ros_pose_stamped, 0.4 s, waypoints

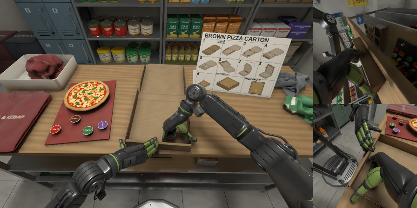R 367 -79 25, -46 -18 -87, -7 98 -16, 91, tips 22 -32 112, 11 103 124, 7 43 75, -10 40 66, -21 39 60. L 357 66 43, 88 -7 -48, 11 99 7, 96, tips 12 28 115, 24 -114 121, -6 -107 125, -16 -106 122, -28 -105 102. Base. Head 0 49. Camera 96 1 577, 66 0 -75, 0 -100 0
right_pose: {position: {x: 0.3668, y: -0.0786, z: 0.0251}, orientation: {x: 0.015, y: -0.967, z: 0.087, w: 0.237}}
right_gripper: {position: 0.0906}
right_thumb: {thumb_x: 0.0222, thumb_y: -0.0324, thumb_z: 0.1125}
right_index: {index_x: 0.0113, index_y: 0.1033, index_z: 0.1239}
right_middle: {middle_x: 0.0065, middle_y: 0.0431, middle_z: 0.0746}
right_ring: {ring_x: -0.0102, ring_y: 0.0397, ring_z: 0.0664}
right_little: {little_x: -0.0211, little_y: 0.0386, little_z: 0.0596}
left_pose: {position: {x: 0.3568, y: 0.0658, z: 0.0431}, orientation: {x: 0.067, y: 0.856, z: 0.002, w: 0.512}}
left_gripper: {position: 0.0960}
left_thumb: {thumb_x: 0.0124, thumb_y: 0.0277, thumb_z: 0.1155}
left_index: {index_x: 0.0244, index_y: -0.1139, index_z: 0.1206}
left_middle: {middle_x: -0.0060, middle_y: -0.1069, middle_z: 0.1248}
left_ring: {ring_x: -0.0161, ring_y: -0.1058, ring_z: 0.1219}
left_little: {little_x: -0.0284, little_y: -0.1046, little_z: 0.1021}
base: {forward: 0.0000, left: 0.0000, turn_left: 0.000}
head: {pan: -0.002, tilt: 0.850}

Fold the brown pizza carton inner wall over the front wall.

right_pose: {position: {x: 0.3868, y: -0.0837, z: 0.0451}, orientation: {x: 0.025, y: -0.966, z: 0.090, w: 0.241}}
right_gripper: {position: 0.0639}
right_thumb: {thumb_x: 0.0140, thumb_y: -0.0021, thumb_z: 0.1255}
right_index: {index_x: 0.0176, index_y: 0.1073, index_z: 0.1234}
right_middle: {middle_x: 0.0065, middle_y: 0.0431, middle_z: 0.0747}
right_ring: {ring_x: -0.0100, ring_y: 0.0399, ring_z: 0.0668}
right_little: {little_x: -0.0212, little_y: 0.0390, little_z: 0.0602}
left_pose: {position: {x: 0.3548, y: 0.0698, z: 0.0271}, orientation: {x: 0.075, y: 0.860, z: 0.038, w: 0.503}}
left_thumb: {thumb_x: 0.0121, thumb_y: 0.0283, thumb_z: 0.1155}
left_index: {index_x: 0.0227, index_y: -0.1062, index_z: 0.1239}
left_middle: {middle_x: 0.0019, middle_y: -0.1066, middle_z: 0.1258}
left_ring: {ring_x: -0.0132, ring_y: -0.1070, ring_z: 0.1213}
base: {forward: -0.0002, left: 0.0000, turn_left: 0.000}
head: {pan: 0.001, tilt: 0.848}
